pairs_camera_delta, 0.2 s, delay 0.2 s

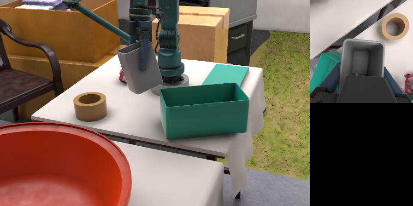R -55 -121 1212, -7 96 25, -48 -26 84, 70. Camera 632, -3 -89 -45

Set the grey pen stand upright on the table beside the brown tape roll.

position x=-52 y=+76 z=+29 rotation rx=+1.4 ry=-5.0 rz=+12.1 grip=-10
